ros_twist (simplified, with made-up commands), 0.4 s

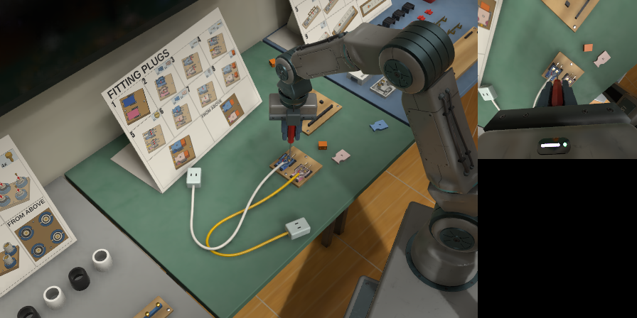R 488 -137 876, 0 -1 -100, -91 -42 1, 20. Base. Camera 147 788 1932, 30 -57 -76, -90 -44 -2

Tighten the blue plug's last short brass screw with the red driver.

twist: {linear: {x: 0.002, y: 0.000, z: 0.000}, angular: {x: 0.00, y: -0.01, z: 2.24}}
gripper: {position: 0.015}
cmd_vel: {linear: {x: 0.000, y: 0.000}, angular: {z: 0.000}}
